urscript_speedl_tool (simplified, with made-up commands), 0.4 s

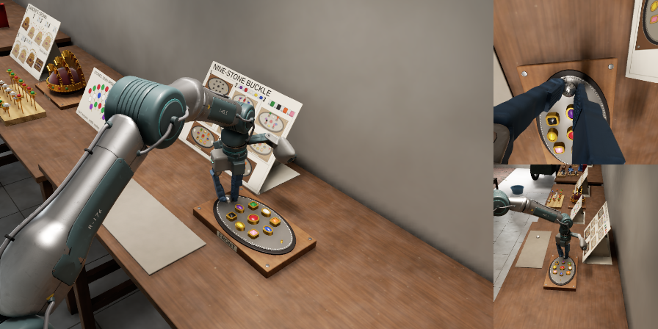R 12 732 982, 2 100 1, 94 -2 35, 21. Base. Camera 785, 4 54 84, 100 -7 0

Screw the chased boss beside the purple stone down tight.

speedl(in_tool([-0.013, -0.001, 0.000, -0.01, -0.02, 1.24]), a=5)
rq_move(209)
set_base([0.000, 0.000, 0.000])
